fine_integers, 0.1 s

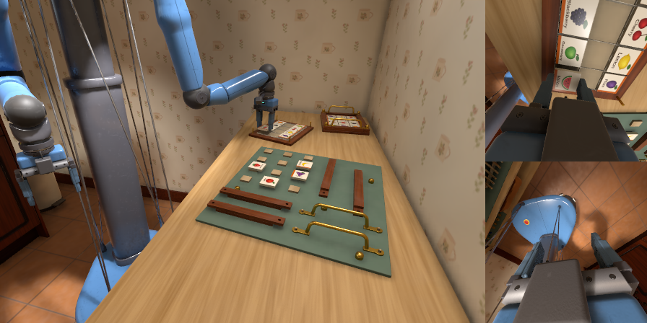R 159 -210 836, 0 0 -100, 0 -100 0, 94. L 127 593 846, 0 0 -100, 96 27 0, 47. Base. Camera 945 -206 1233, -69 57 -44, 63 77 0
15921,-21008,83637,31413,4,6,9400,12677,59323,84623,18920,25034,-27,4728,0,0,0

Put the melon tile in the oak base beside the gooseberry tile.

15936,-21023,83627,31414,5,3,9400,12613,59327,84355,18725,25170,-88,4420,0,-11,0
